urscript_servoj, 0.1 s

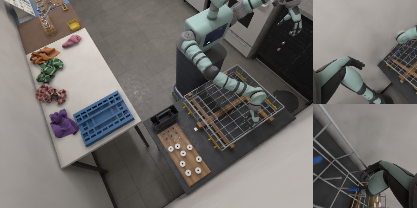R joints 92 29 -85 45 83 -87 77, 692 -198 1001, -9 -34 -94, 96 -26 0, 18, tips 9 25 104, 20 56 105, 5 56 105. L joints 139 69 -84 97 139 -111 94, 434 154 1367, 0 0 -100, -100 0 0, 81, tips 13 10 103, 18 -89 104, 3 -90 105. Torso joints 277. Base. Camera 773 -806 2101, -42 16 -89, 52 85 -10
servoj([1.6116, 0.5024, -1.4914, 0.7860, 1.4457, -1.5103, 1.3495]) # right
rq_move(197) # right
set_thumb([0.009, 0.025, 0.104]) # right
set_index([0.020, 0.056, 0.105]) # right
set_middle([0.005, 0.056, 0.105]) # right
servoj([2.4303, 1.2097, -1.4658, 1.7015, 2.4322, -1.9305, 1.6476]) # left
rq_move(0) # left
set_thumb([0.013, 0.010, 0.103]) # left
set_index([0.018, -0.089, 0.104]) # left
set_middle([0.003, -0.090, 0.105]) # left
set_torso([0.277])
set_base([0.000, 0.000, 0.0000])

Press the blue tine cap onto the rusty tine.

servoj([1.5917, 0.4908, -1.4967, 0.7602, 1.4271, -1.4760, 1.3340]) # right
rq_move(193) # right
set_thumb([0.014, 0.023, 0.105]) # right
set_index([0.020, 0.055, 0.105]) # right
set_middle([0.005, 0.055, 0.105]) # right
servoj([2.4261, 1.1973, -1.4665, 1.6861, 2.4290, -1.9299, 1.6423]) # left
set_base([0.000, 0.000, -0.0002])
